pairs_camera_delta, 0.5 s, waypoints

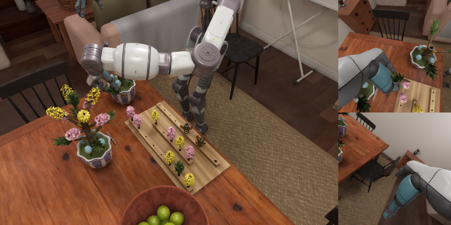R -488 -641 1550, 1 65 76, -75 51 -42, 119, tips 21 -14 152, 30 130 154, 6 130 155. L -280 -113 1180, 50 47 73, 85 -12 -51, 22, tips 21 -28 153, 22 -86 155, 8 -55 83. Base. Camera 1866, -1 -65 -76

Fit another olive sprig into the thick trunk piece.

R: position x=+0 y=+0 z=+0 rotation rx=-0.3 ry=-0.1 rz=+0.0 | L: position x=-91 y=-71 z=+58 rotation rx=+8.6 ry=+8.8 rz=-7.8 grip=-14 thumb thumb_x=+0 thumb_y=-4 thumb_z=-1 index index_x=+0 index_y=+5 index_z=-1 middle middle_x=+0 middle_y=+1 middle_z=+1 | base forward=+0 left=+0 turn_left=+0.0
